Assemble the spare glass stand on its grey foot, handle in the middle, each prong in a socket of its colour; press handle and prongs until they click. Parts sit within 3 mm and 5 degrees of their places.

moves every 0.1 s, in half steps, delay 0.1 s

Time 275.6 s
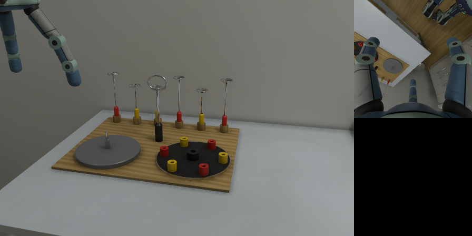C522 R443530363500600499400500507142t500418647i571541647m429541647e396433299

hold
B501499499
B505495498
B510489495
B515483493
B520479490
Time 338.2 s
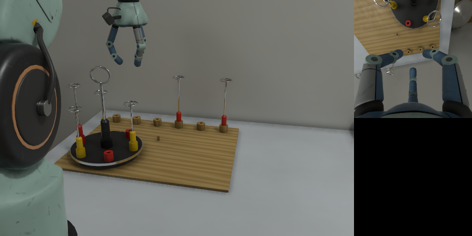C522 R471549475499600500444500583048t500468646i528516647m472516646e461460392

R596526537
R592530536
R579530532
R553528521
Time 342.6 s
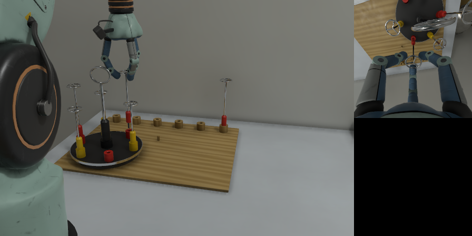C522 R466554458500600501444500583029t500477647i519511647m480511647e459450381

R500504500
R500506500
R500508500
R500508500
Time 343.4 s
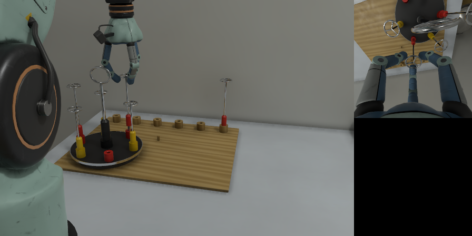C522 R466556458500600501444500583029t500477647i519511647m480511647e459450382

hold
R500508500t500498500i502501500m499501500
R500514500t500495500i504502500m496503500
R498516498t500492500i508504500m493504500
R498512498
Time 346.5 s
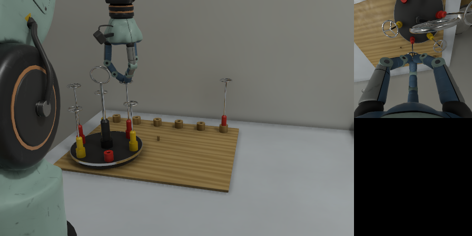C522 R465557458499600501444499583002t500489645i508504644m493504644e459451382

R502484500t500485503i517512505m476513507
R513476504t500471501i528518501m472515501
R528472509t500484498i517509497m484508497
R556472518t500495498i503500496m498500496
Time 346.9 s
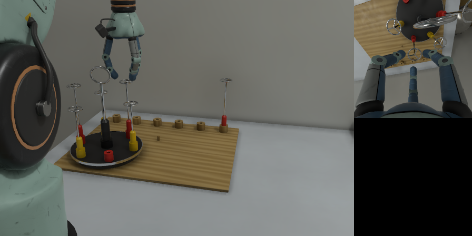C522 R468552459499600500444500583055t500467648i531520650m468519651e460450381

R582480525i495495497m506496497
R595492529
R597500530i497497499
R599506530t500501500
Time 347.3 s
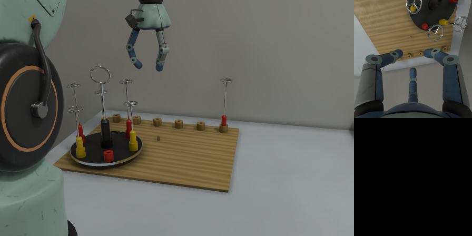C522 R486549464499600500444499583051t500467647i529517647m471517647e466453384

R601508530i499499500
R599510528
R599514530502500498500
R599516530
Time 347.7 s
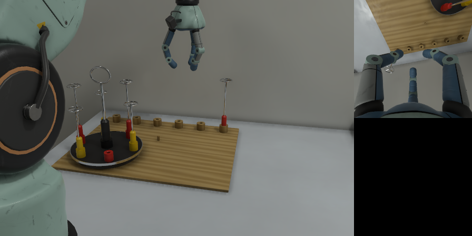C522 R508551471499600500444499583049t500468647i528516647m472517647e476463392

R597520529
R590524526500500498500
R579528522
R552528515
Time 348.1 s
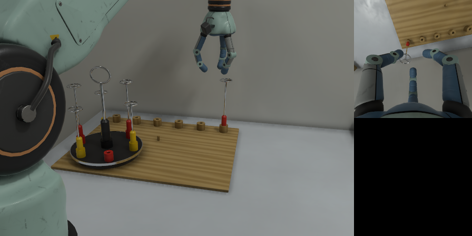C522 R528555477499600499444500583048t500468647i528516647m472517647e488479399

R526524507
R509512502
hold
hold
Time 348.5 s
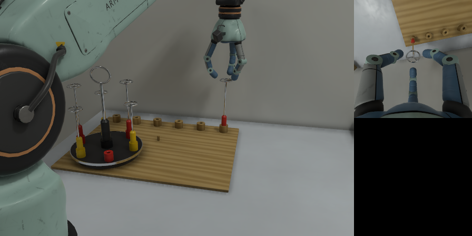C522 R534560478500600500444500583048t500468647i528516647m472517647e492488402

R500508502
R501518504
R499528504
R498534502t500505500i496498500m504497500
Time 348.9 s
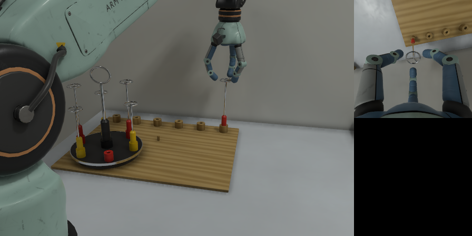C522 R534562479500600500444500583048t500468647i528516647m472517647e492488403

R500530500
R500520500t500505500i496498500m504497500
R500510500t500505500i496497500m505497500
Rt500505500i496497500m505498500
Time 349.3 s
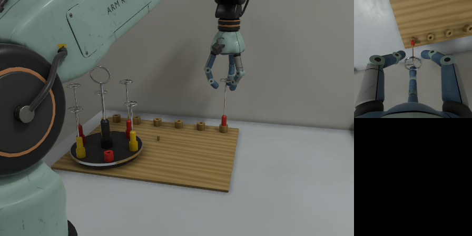C522 R534568479500600500444500583039t500473647i524514647m476514647e493490403

Rt500501500i499499500m502499500
Rt500505499i494497498m506497498
Rt500501500i499500500m501500500
R500496500t500504499i496498499m504497499
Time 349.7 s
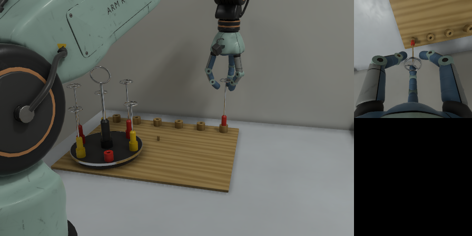C522 R534568479500600500444500583028t500478646i520511646m481511646e493490403

R500492500t500499501i500500501m499500501
R500490500t500499500
R500480500
R500470500t500499500
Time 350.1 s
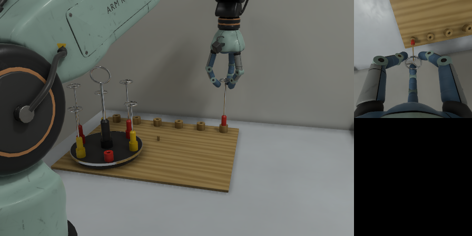C522 R534566479500600500444500583028t500478647i519511647m481511647e493490403

R500464498
R497466496
R485474487
R471484475
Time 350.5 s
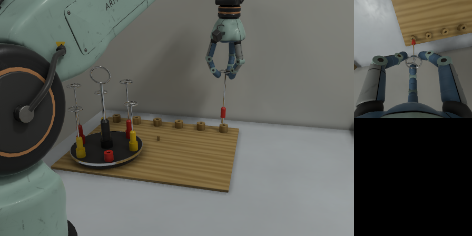C522 R533559478500600500444500583028t500478647i519511647m481511647e492487402

R453488458
R439492444
R429492436
R424492433
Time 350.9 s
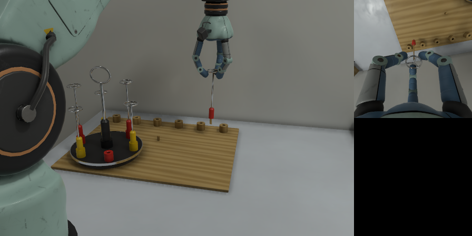C522 R524557470500600500444500583028t500478647i519511647m481511647e485470395

R422494431
R422494429
R420494430
R422496431
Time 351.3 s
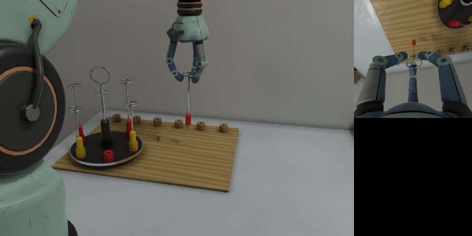C522 R505555453500600501444500583029t500478647i519511647m481511647e475454382

R420496432
R418496434
R415496439
R412498445
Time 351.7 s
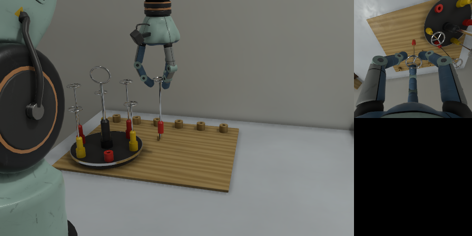C522 R487554438501600501444500583029t500478647i519511647m481511647e465443369

R410498454
R409500462
R418502473
R434502484
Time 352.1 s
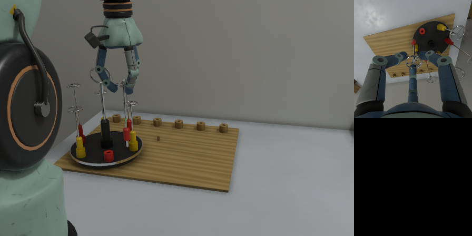C522 R467553428501600500444500583029t500478647i519511647m481511647e459438359

R455502490
R475502495
R487500498500500502500
hold
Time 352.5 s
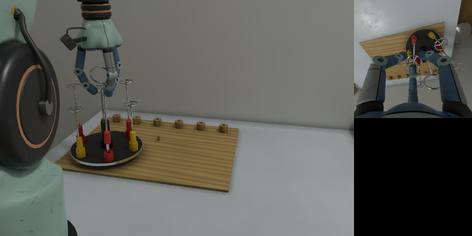C522 R458554426501600500444500583029t500478647i519511647m481511647e456437357

hold
hold
hold
hold
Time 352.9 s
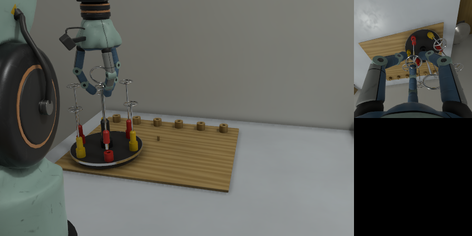C522 R458554426500600500444500583029t500478647i519511647m481511647e456437357

hold
hold
hold
hold
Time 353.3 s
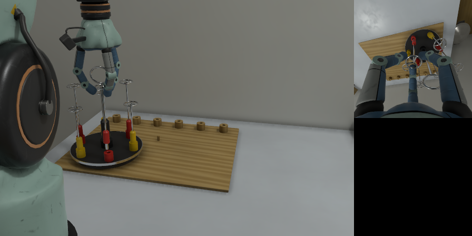C522 R458554426500600500444500583029t500478647i519511647m481511647e456437357

R502504498
R506508497
R504508497
R502508498
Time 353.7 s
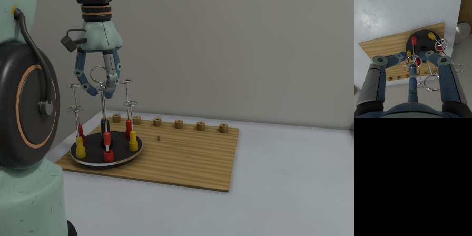C522 R459555426500600500444500583029t500478647i519511647m481511647e456437357

R500508500
R500508500
hold
R500502500
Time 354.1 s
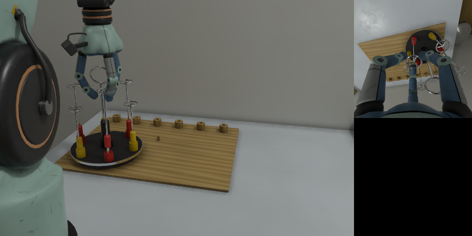C522 R459556426500600500444500583029t500478647i519511647m481511647e456438358

hold
hold
R498506500t500498500i502501500m498501500
R496514501t500494500i505503500m495503500
R494516501t500491500i508505500m492505500
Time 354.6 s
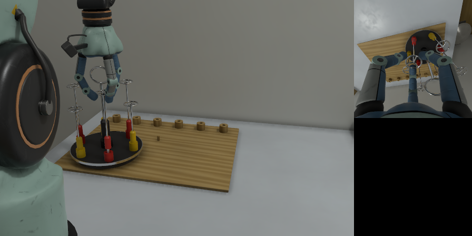C522 R458557426500600500444500583031t500476647i520512647m480511647e456438359

R494512501i506504500m494504500
R498506500
R500500500t500499500
R500490500
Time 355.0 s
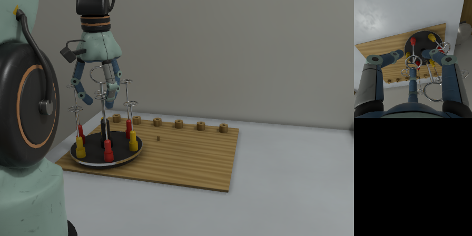C522 R458560426500600500444500583046t500468647i527516647m473516647e456439360

R498482502
R498478502
R498480500t500506500i494496500m506497500
R500488500t500512500i489493500m511494500
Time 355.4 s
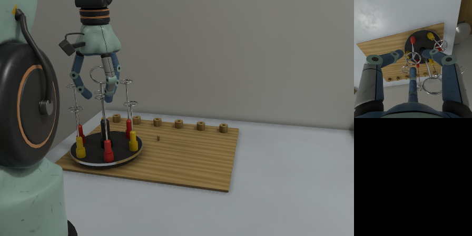C522 R457556426500600500444500583046t500469647i527516647m473516647e456438358

R500492500t500512500i489493500m511493500
Rt500512500i490494500m510494500
Rt500511496i486492493m514492493
R500502500t500504500i496498500m504498500
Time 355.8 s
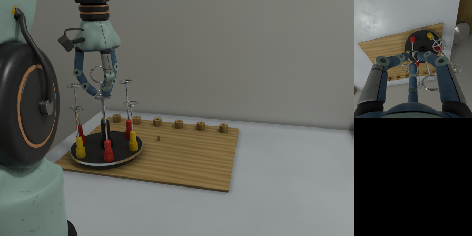C522 R457554426500600500444500583018t500483647i515508647m485509647e456437357

R500504500t500511494i485492491m515491491
R500508500t500497501i503502502m497502502
R500514500t500497502i504502502m496502502
R500518500
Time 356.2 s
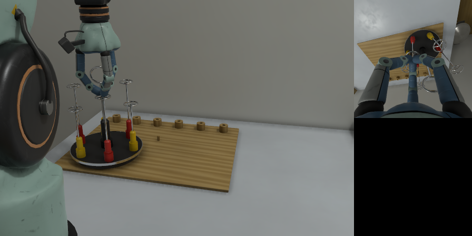C522 R457556426500600500444500583003t500488644i508504644m492504644e456438358

R500520500t500498501i502501501m498501501
R500524498t500501500i497498499m504498499
R500526498t500504498i493496497m507497497
Rt500503499i495497498
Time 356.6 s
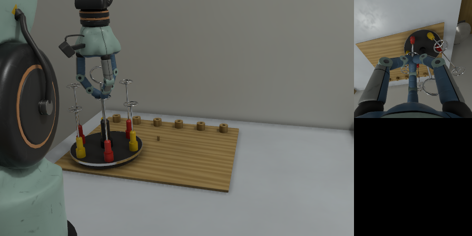C522 R457557427500600501444499583000t500491644i506503643m493503643e456438359

Rt500502499m504498499
R500522498t500499501i500499500m501500501
hold
hold
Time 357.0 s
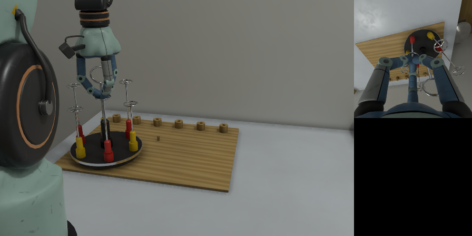C522 R457557427500600501444499583000t500490644i505503643m493503642e456438359

R502524498
R502528498
R500530498
R500530498
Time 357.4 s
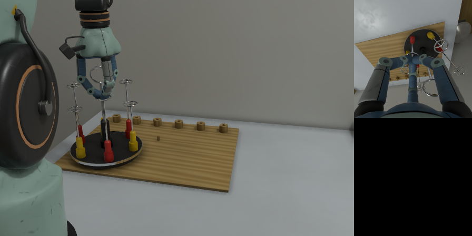C522 R457558427500600502444499583000t500491644i505503642m493503642e456438359

Ri500500501
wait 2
R500518498
R499506496
R500490498
R501474496
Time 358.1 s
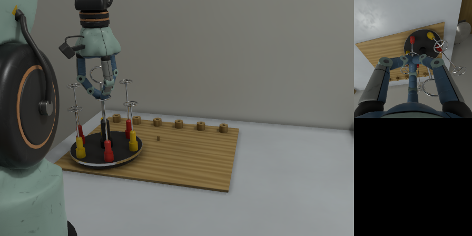C522 R457557427500600501444499583000t500491644i505504643m493503643e456438359

R502450489m501499499
R502432477t500495500i505502500m495503500
R504424458t500482502i517510502m483511502
R507418442t500474502i524514502m477514503
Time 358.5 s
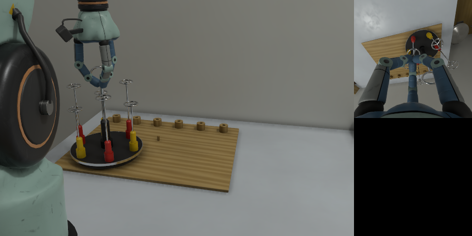C522 R457547424500600500444500583003t500489644i507504644m492504643e456435351

R507424429i521512502m480512503
R507436429t500488500m488507501
R504456446i506503500
R504472467m497502500
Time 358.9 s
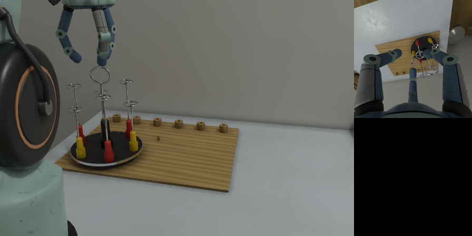C522 R459533412500600501444499583052t500465646i529517646m471517647e455432330

R503488485
hold
hold
hold
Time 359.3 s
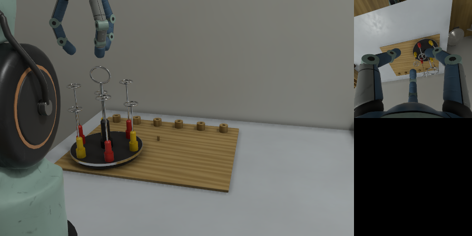C522 R460527406500600500444500583059t500462646i532519646m467519647e454432324

hold
hold
hold
hold
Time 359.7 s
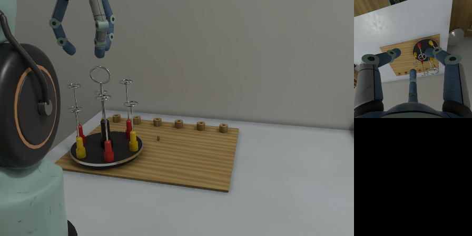C522 R460527406500600500444500583059t500462646i532519646m467519647e454432324

hold
hold
hold
hold
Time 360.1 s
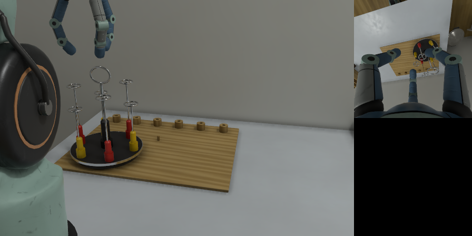C522 R460527406500600500444500583059t500462646i532519646m467519647e454432324

done
